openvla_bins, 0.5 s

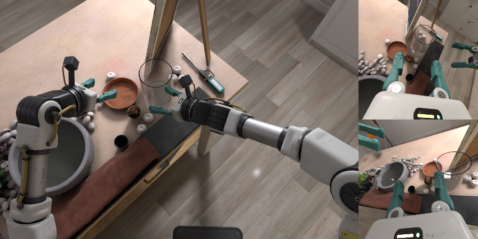R -50 -56 732, -80 -29 53, 54 -74 41, 63. L -207 -81 679, 37 -35 86, 88 44 -20, 57. Camera 944, 0 -40 -92

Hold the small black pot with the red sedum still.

71 97 134 142 143 147 223 129 100 143 125 140 164 202
